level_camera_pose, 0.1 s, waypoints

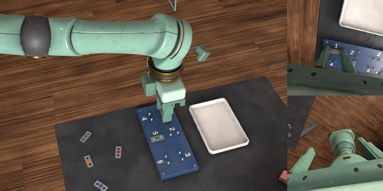R -280 419 142, 0 100 0, -48 0 -88, 110. L 39 670 527, 1 100 -1, 28 -1 -96, 28. Camera 695, -1 76 65, 100 1 0
R430605286500600500452500412110 L510667382501600499528499404028

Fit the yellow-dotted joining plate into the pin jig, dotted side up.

L510668382500600499528499404024
